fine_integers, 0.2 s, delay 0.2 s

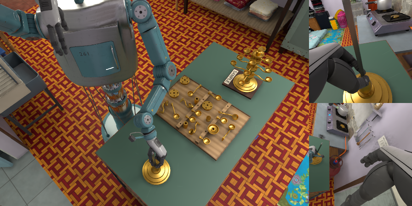R 286 -30 1455, 0 0 -100, 100 0 0, 96, tips 15 -12 123, 21 106 124, 4 106 125. L 585 194 918, 44 -30 -85, -59 -81 -2, 0, tips 17 -38 121, 17 -57 123, 7 -45 62. Base. Camera 909 209 1939, -54 3 -84, 15 99 -7
28641,-3015,145507,22201,22216,-3,9600,1501,-1203,12307,2122,10564,12425,404,10633,12533,58549,19387,91802,27396,-8991,7960,0,1696,-3765,12128,1691,-5659,12254,654,-4486,6242,0,0,0

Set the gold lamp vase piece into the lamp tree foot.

28679,-3017,145487,22205,22219,-5,9600,1500,-1198,12309,2123,10560,12426,403,10630,12534,58438,19471,90090,27433,-8963,7893,0,1673,-4634,11962,1766,-5062,12050,654,-4493,6240,-6,3,2
